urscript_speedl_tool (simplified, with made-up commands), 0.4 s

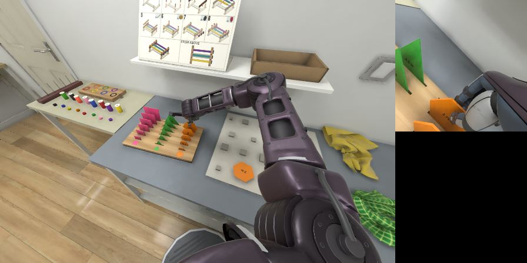R -40 484 508, -7 100 2, 14 -1 99, 0, tips 12 30 104, 20 43 105, 5 41 105, -8 36 48, -18 35 43. Base. Head -28 47. Camera 558, 0 73 68, 100 0 0

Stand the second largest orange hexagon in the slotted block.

speedl(in_tool([0.003, -0.011, 0.009, -0.18, -0.01, -0.01]), a=5)
rq_move(255)
set_thumb([0.000, 0.000, 0.000])
set_index([0.000, 0.000, 0.000])
set_middle([0.000, 0.000, 0.000])
set_ring([0.000, 0.000, 0.000])
set_little([0.000, 0.000, 0.000])
set_base([0.000, 0.000, 0.000])
set_head([0.00, 0.00])
